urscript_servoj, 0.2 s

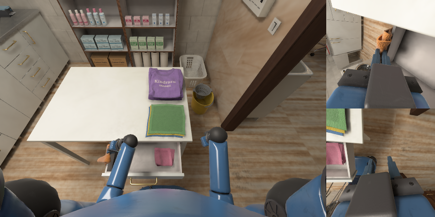R joints 5 -13 120 -4 -93 -21, 399 -258 890, 23 -9 -97, 26 -96 15, 39. L joints -9 -9 94 -44 -93 10, 370 326 824, 0 70 -71, 0 -71 -70, 8. Torso joints 747. Base. Head 0 55. Camera 102 0 1662, 57 0 -82, 0 -100 0
servoj([0.0833, -0.2268, 2.0936, -0.0683, -1.6293, -0.3721]) # right
rq_move(148) # right
servoj([-0.1600, -0.1571, 1.6413, -0.7680, -1.6164, 0.1792]) # left
rq_move(232) # left
set_torso([0.747])
set_base([0.000, 0.000, 0.0000])
set_head([-0.0024, 0.9595])

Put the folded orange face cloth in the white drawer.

servoj([-0.2148, -0.1424, 1.6055, -0.7579, -1.6416, 0.2299]) # left
rq_move(241) # left
set_base([0.000, 0.000, 0.0001])
